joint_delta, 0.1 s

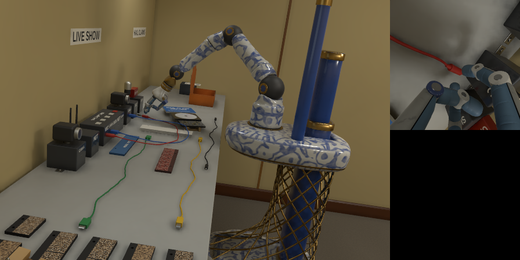R joints 48 49 33 97 -45 16 14, 630 -207 36, 48 -3 -87, 87 -5 48, 31, tips 0 28 102, 18 10 147, -18 10 146. Torso joints 528. Base. Camera 254 1697 508, 7 -96 -27, -99 -10 12

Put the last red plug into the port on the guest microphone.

R427488427484520513593500t500500500i499500500m500500500 B500500500
